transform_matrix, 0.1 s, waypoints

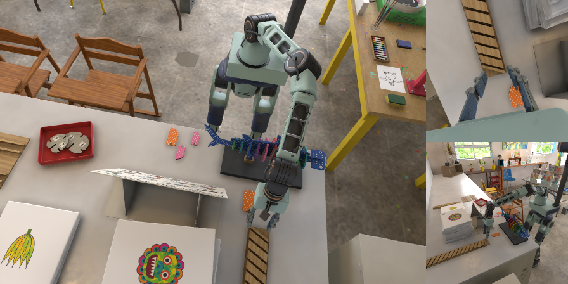R 749 99 89, 21 -1 -98, -3 -100 0, 57. Base. Camera 1120 -94 1100, -55 -1 -83, -15 98 9
matrix: 0.976 -0.032 0.214 0.749 -0.032 -0.999 -0.006 0.099 0.214 -0.001 -0.977 0.089; gripper: 0.057
base: 0.000 0.000 0.000

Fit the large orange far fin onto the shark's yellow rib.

matrix: 0.999 -0.047 0.002 0.647 -0.047 -0.999 -0.003 0.066 0.002 0.003 -1.000 0.068
